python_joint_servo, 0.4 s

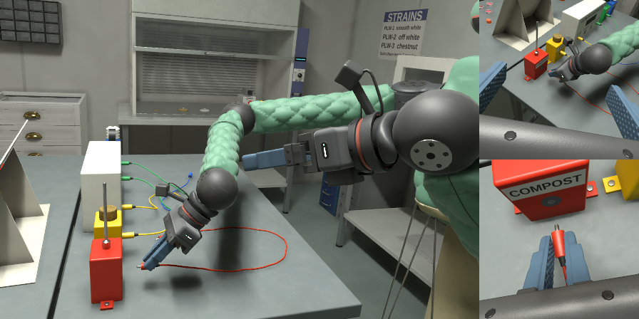R joints 76 46 -87 99 -142 75 81, 924 -270 60, 62 -22 -76, -33 -94 1, 13. L joints 53 19 -22 98 -96 79 -32, 861 25 362, 20 -91 -37, -98 -19 -7, 110. Torso joints 665. Camera 1222 410 512, -58 -77 -28, -81 58 7
right.servo_j([1.329, 0.796, -1.519, 1.735, -2.475, 1.314, 1.411])
right.gripper.move(0.013)
left.servo_j([0.931, 0.326, -0.383, 1.709, -1.669, 1.371, -0.555])
left.gripper.move(0.110)
torso.move(0.665)

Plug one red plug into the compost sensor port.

right.servo_j([1.331, 0.786, -1.514, 1.699, -2.467, 1.297, 1.388])
right.gripper.move(0.000)
